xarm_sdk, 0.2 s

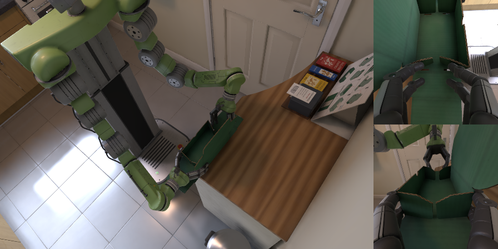R 498 -35 834, -6 98 -17, 100 6 0, 124, tips 19 -71 147, 18 69 147, -18 70 147, -18 -72 146. L 494 177 848, 6 -57 -82, -100 0 -8, 47, tips 18 32 147, 18 -32 147, -18 -31 147, -18 31 146. Base. Camera 903 -319 1962, -42 31 -85, 76 64 -14
right.set_servo_cartesian([498.2, -35.0, 833.5, -179.1, -80.4, 92.6])
right.set_gripper_position(837)
right.move_thumb(18.7, -71.3, 146.6)
right.move_index(18.4, 68.8, 147.1)
right.move_middle(-18.4, 69.6, 146.9)
right.move_ring(-18.4, -71.6, 145.8)
left.set_servo_cartesian([494.4, 176.6, 847.7, -174.7, -34.8, -92.9])
left.set_gripper_position(319)
left.move_thumb(18.3, 31.7, 146.9)
left.move_index(18.4, -31.6, 146.9)
left.move_middle(-18.4, -31.1, 146.7)
left.move_ring(-18.4, 30.9, 146.3)
base.move(0.0, 0.0, 0.0)

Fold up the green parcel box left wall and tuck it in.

right.set_servo_cartesian([498.1, -34.4, 833.3, -179.7, -80.2, 93.3])
right.set_gripper_position(726)
right.move_thumb(18.4, -46.8, 151.3)
right.move_index(17.4, 26.7, 150.9)
right.move_middle(-19.4, 26.1, 150.7)
right.move_ring(-18.4, -24.2, 149.6)
left.set_servo_cartesian([494.9, 182.9, 870.3, -169.8, -29.0, -104.6])
left.set_gripper_position(363)
left.move_thumb(18.3, 34.6, 147.0)
left.move_index(18.4, -35.0, 146.9)
left.move_middle(-18.4, -32.0, 146.7)
left.move_ring(-18.4, 32.0, 146.3)
